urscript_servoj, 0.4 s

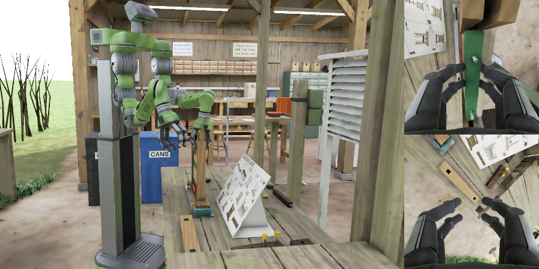R joints 35 -3 47 83 142 129 112, 510 -453 1079, 39 -10 -91, 90 -15 40, 36, tips 19 -26 146, 18 27 147, -18 27 147, -18 -27 147. L joints -34 12 61 26 142 129 -159, 470 -112 1006, -14 -7 -99, -84 -52 16, 18, tips 18 17 146, 18 -17 146, -18 -17 145, -18 17 147. Torso joints 838. Base. Camera 1106 -1624 1364, -37 91 -18, 92 38 1
servoj([0.6052, -0.0582, 0.8161, 1.4416, 2.4708, 2.2585, 1.9517]) # right
rq_move(181) # right
set_thumb([0.019, -0.026, 0.146]) # right
set_index([0.018, 0.027, 0.147]) # right
set_middle([-0.018, 0.027, 0.147]) # right
set_ring([-0.018, -0.027, 0.147]) # right
servoj([-0.5999, 0.2026, 1.0642, 0.4581, 2.4764, 2.2533, -2.7762]) # left
rq_move(218) # left
set_thumb([0.018, 0.017, 0.146]) # left
set_index([0.018, -0.017, 0.146]) # left
set_middle([-0.018, -0.017, 0.145]) # left
set_ring([-0.018, 0.017, 0.147]) # left
set_torso([0.838])
set_base([0.000, 0.000, 0.0000])

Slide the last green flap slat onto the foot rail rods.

rq_move(182) # right
set_thumb([0.019, -0.025, 0.146]) # right
set_index([0.018, 0.026, 0.147]) # right
set_middle([-0.018, 0.026, 0.147]) # right
servoj([-0.5998, 0.2116, 0.9779, 0.4809, 2.5299, 2.1646, -2.7287]) # left
rq_move(247) # left
set_thumb([0.018, 0.006, 0.143]) # left
set_index([0.018, 0.002, 0.138]) # left
set_middle([-0.018, -0.003, 0.139]) # left
set_ring([-0.018, 0.004, 0.142]) # left
set_base([0.000, 0.000, 0.0001])
